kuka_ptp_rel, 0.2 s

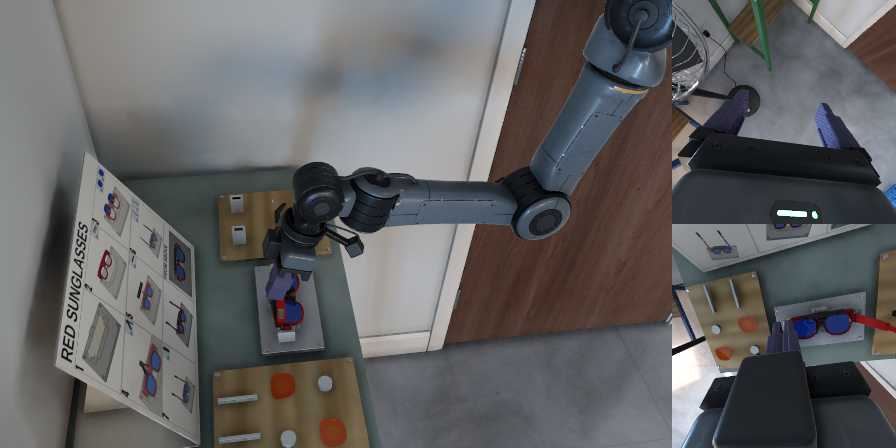R joints 9 5 40 97 4 -88 0, 440 -568 959, 27 -18 -94, -70 -71 -7, 4. L joints 82 33 -105 93 -48 14 -134, 476 47 1015, -10 -51 -85, -97 25 -3, 94. Torso joints 565. Base. Camera 951 -108 1811, -58 -40 -71, -60 80 4

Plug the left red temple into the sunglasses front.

R: PTP_REL {A1 -0.80, A2 -0.28, A3 -0.47, A4 0.69, A5 0.20, A6 0.03, A7 0.31}
R: GRIP(0.0)
